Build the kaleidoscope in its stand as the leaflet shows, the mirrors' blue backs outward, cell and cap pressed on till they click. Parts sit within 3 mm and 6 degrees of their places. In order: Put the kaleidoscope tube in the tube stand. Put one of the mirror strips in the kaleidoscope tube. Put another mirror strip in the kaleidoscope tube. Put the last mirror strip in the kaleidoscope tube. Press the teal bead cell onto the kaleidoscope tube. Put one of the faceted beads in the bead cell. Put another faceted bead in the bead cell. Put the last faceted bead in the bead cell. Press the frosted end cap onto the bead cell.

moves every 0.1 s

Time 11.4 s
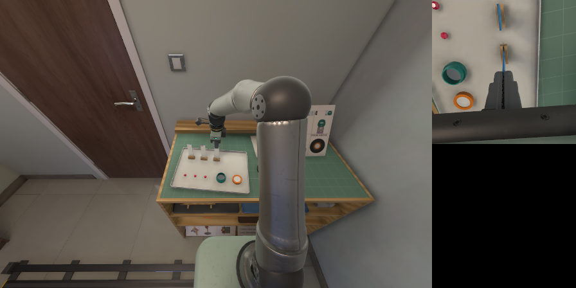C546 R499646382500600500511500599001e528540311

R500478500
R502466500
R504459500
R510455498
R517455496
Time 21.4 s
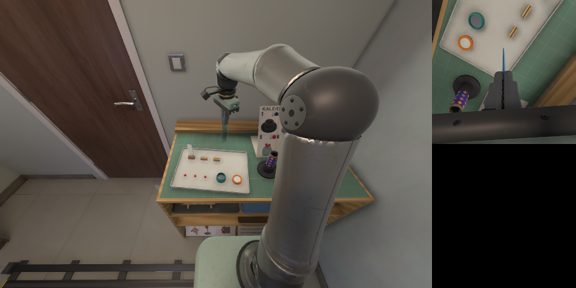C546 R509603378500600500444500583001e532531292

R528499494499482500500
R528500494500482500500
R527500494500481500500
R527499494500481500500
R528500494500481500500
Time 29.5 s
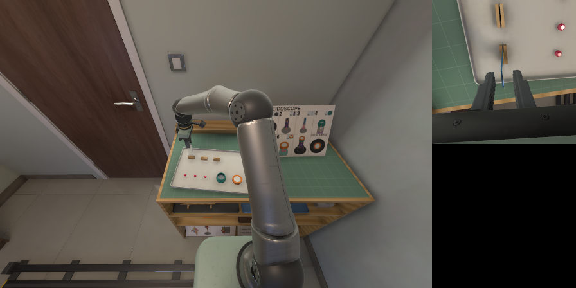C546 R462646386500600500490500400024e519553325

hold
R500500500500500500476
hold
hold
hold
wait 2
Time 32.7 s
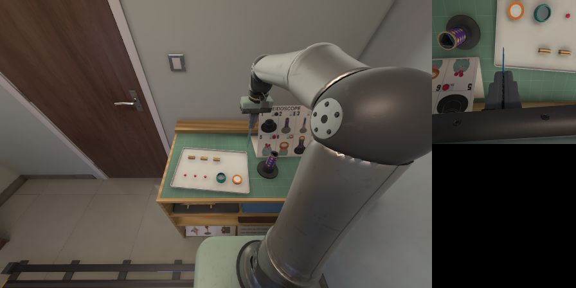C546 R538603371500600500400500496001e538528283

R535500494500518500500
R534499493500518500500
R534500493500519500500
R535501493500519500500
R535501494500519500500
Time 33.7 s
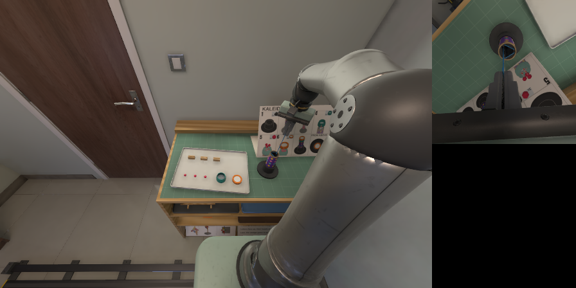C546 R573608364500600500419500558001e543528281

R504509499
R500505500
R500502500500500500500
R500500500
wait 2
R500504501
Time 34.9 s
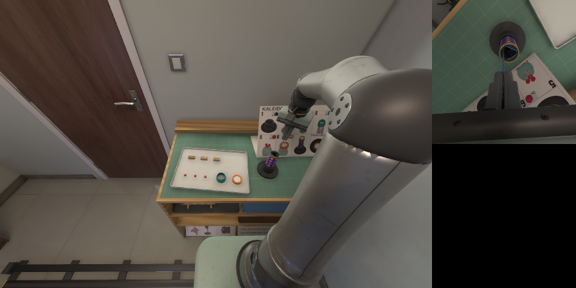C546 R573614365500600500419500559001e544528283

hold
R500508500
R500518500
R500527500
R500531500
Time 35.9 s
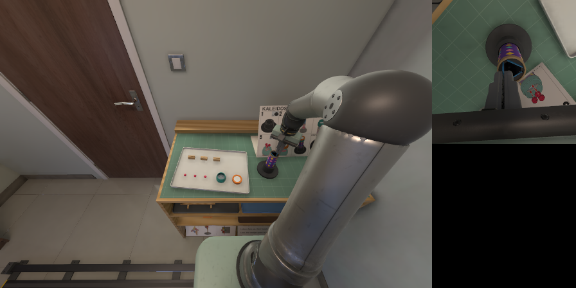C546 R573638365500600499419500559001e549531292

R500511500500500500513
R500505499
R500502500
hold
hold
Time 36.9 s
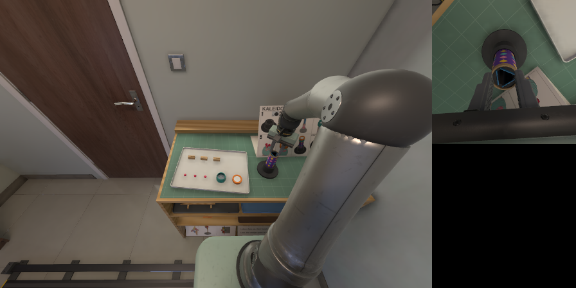C546 R567636363500600500419500559044e546530289

R453493490500500500520
R452498491
R452501490
R451502490
R451504490
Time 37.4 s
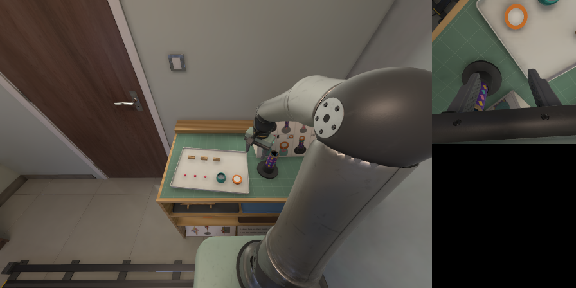C546 R543634359500600500419500559064e538527282

R452507491
R453512491
R454516491
R458522491
R462528492
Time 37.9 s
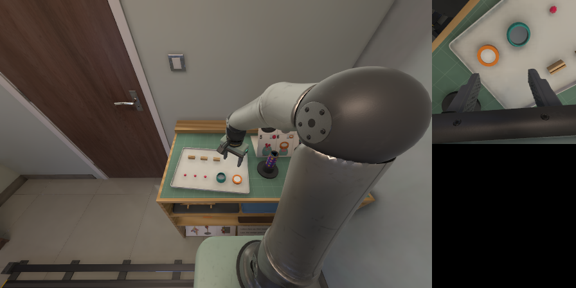C546 R515642353500600500419500559064e533528284

R470535494
R479539496
R489534498
R496524498
R499512499
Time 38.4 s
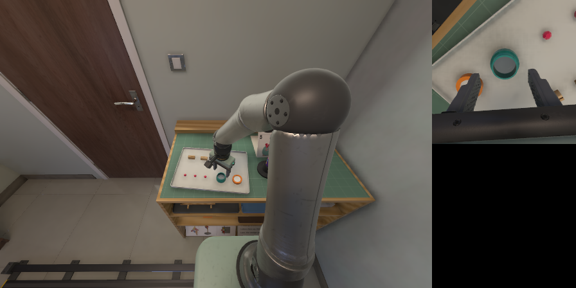C546 R505660351500600500419500559064e529533297

hold
hold
R500500500
R500501500
R500508501
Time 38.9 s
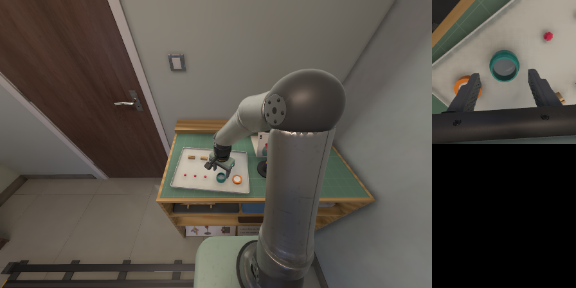C546 R505661351500600500419500559064e529533298

R500515502
R500519502
R501519500
R501516500
R500511500
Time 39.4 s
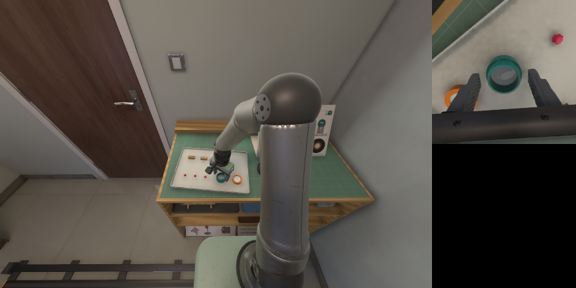C546 R505671351500600500419500559064e527537305

R500505500
hold
R500500500
R500500500500500500460
R500500500500500500460
R500500500500500500460
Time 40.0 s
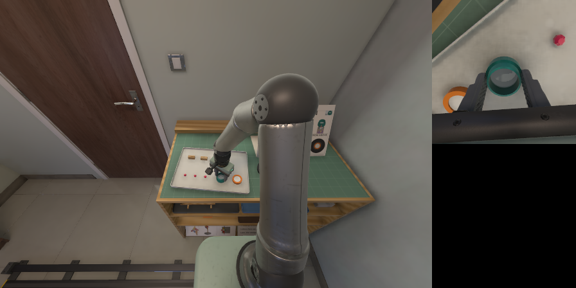C546 R505672351500600500419500559042e527538306

R500500500500500500490
R500500500500500500490
R500500500500500500490
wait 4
R500489500
R501476500
R504463500
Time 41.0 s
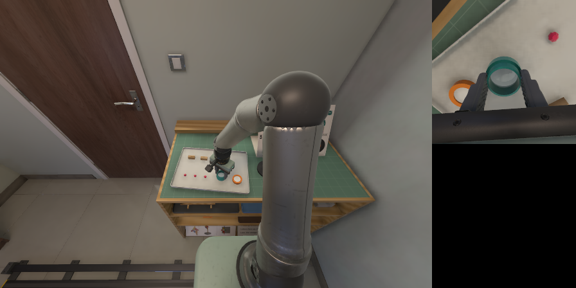C546 R505665351500600500419500559042e528535302

R507455502
R513452503
R519453505
R527458506
R533463507
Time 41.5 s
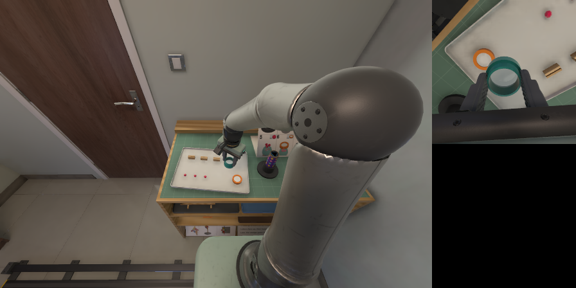C546 R516640354500600500419500559042e533528284

R539470509
R544475510
R546482511
R548487511
R550492511
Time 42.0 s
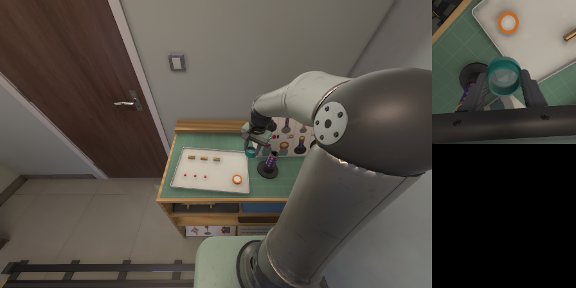C546 R541628359500600500419500559042e537527279

R550495511
R550499511
R549503511
R544508509e517506516
R536512508
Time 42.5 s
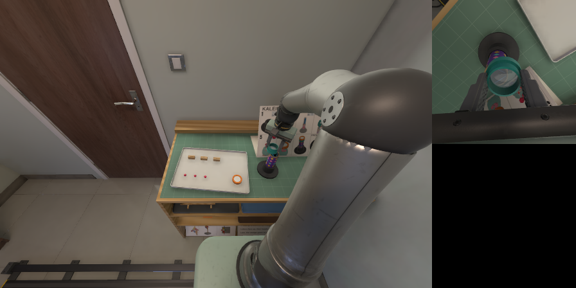C546 R567630365500600500419500559042e545529287

R522513505
R508512502
R501507500
hold
hold
hold
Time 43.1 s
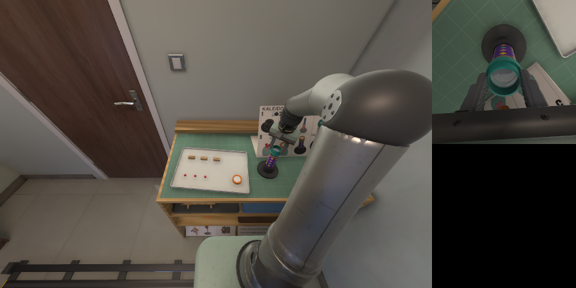C546 R571634366500600500419500559042e548531291

R500505500
R501509501
R501510501
R500508500
R500507500
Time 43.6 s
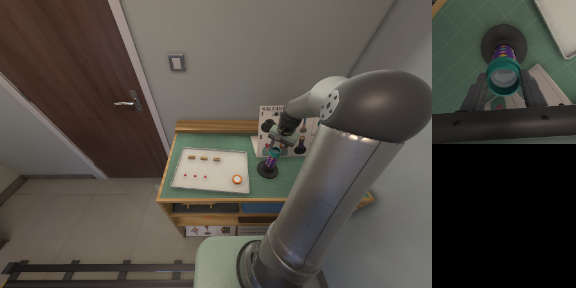C546 R571638366500600500419500559042e548532292

R500509500
R500511500
R500512500
R500509500
hold
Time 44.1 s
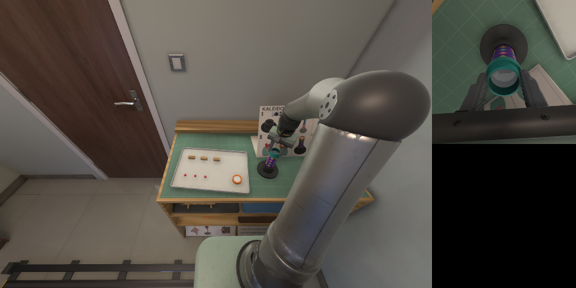C546 R571639366500600500419500559042e549532294

hold
R500505500
R500502500
R500499499
R500497499
R500497500
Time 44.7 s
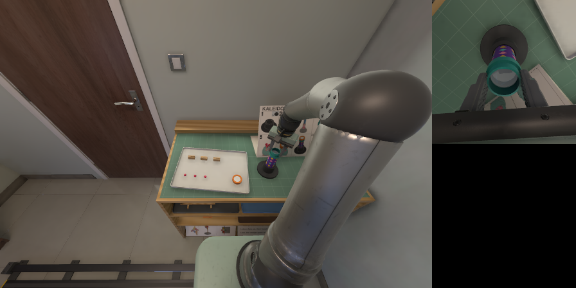C546 R571639366500600500419500559042e548532293

R500498500
hold
hold
R500501500
R500503500500500500516
hold
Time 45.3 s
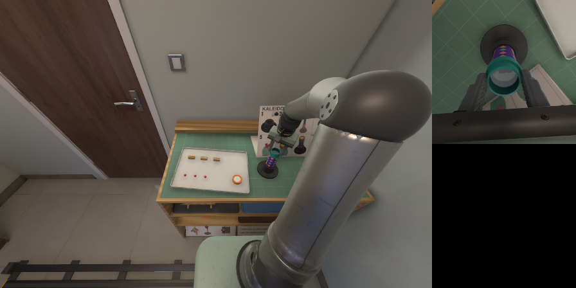C546 R571639366500600500419500559045e548532293

hold
hold
hold
hold
R499489500
R495479500
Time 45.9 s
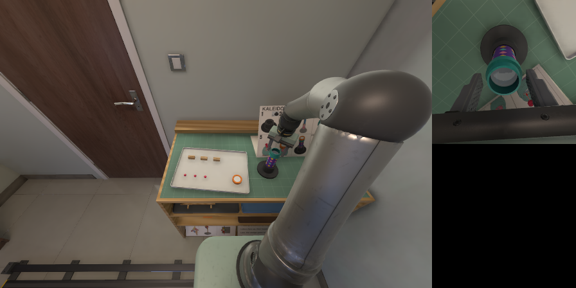C546 R571637366500600500419500559058e548531292

R479478497
R462483494500500500472
R452489493
R450495493
R450499493
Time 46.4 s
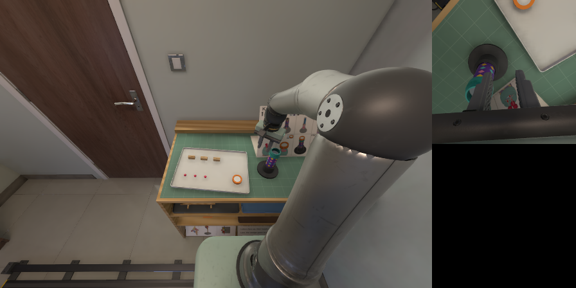C546 R551629363500600500419500559030e541528284

R449501492
R449502492
R449504493
R450506493
R450508493
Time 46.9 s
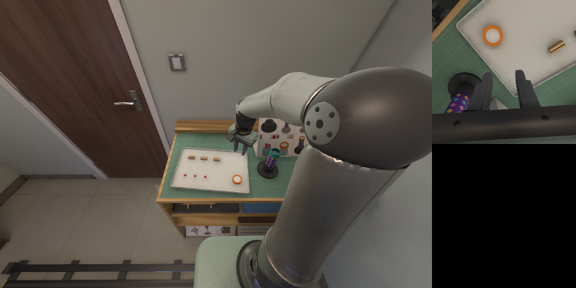C546 R525631359500600500419500559030e535527282

R450511493
R451515493
R454520493
R456524493
R460530494
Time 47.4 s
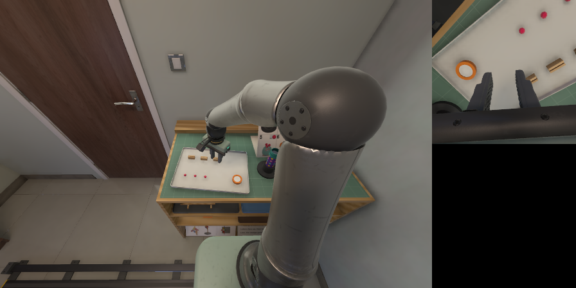C546 R496641355500600500419500559030e529530289

R466536495
R475542497
R483544498
R491537498
R497526499e495510518
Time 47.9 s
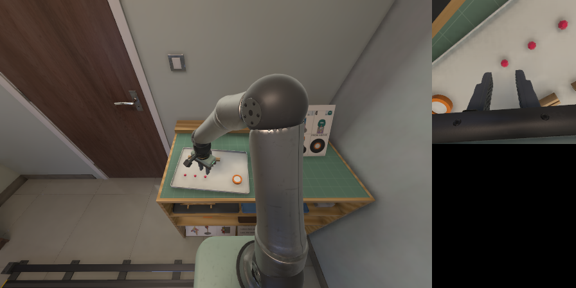C546 R484662353500600500419500559030e521537304

R499513500
R500504500
hold
hold
hold
hold
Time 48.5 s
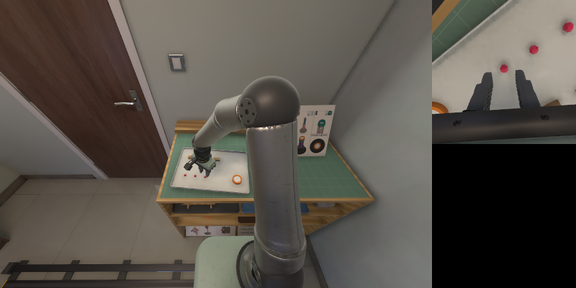C546 R483666353500600500419500559030e520539307

R500504501500497500500
R500509501500494500500
R500515501500493500500
R501518500500494500500
R501516500500496500500
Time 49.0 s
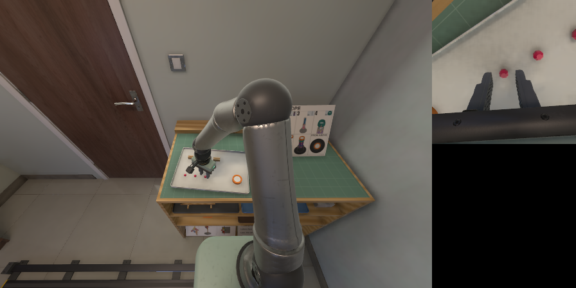C546 R484672354500600500414500551030e519542311

R500511500
hold
R500502500
hold
R500500500500500500479
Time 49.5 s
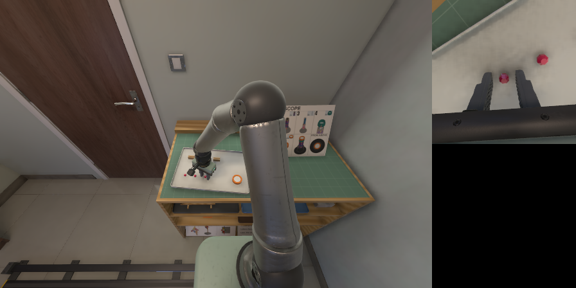C546 R484675354500600500413500550030e518543313

hold
hold
R500500500500500500496
hold
R500500500500500500496
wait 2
R500488500
R501474500
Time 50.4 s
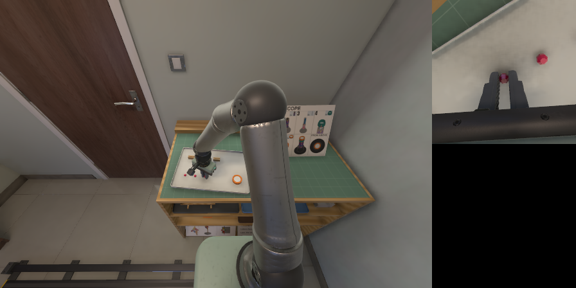C546 R484673353500600500413500550012e519542311

R504461500
R509453501
R515450502499500500500
R521452503
R528457504
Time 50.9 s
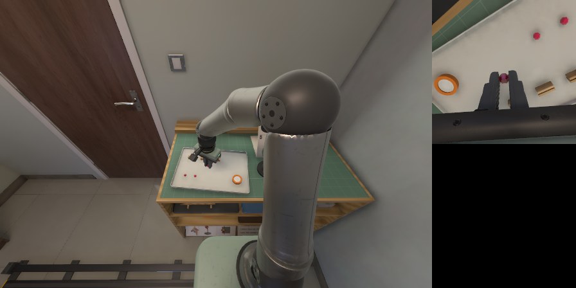C546 R489650354500600500413500550012e527532295

R534461504
R540466504
R545472505
R548478506
R550483506
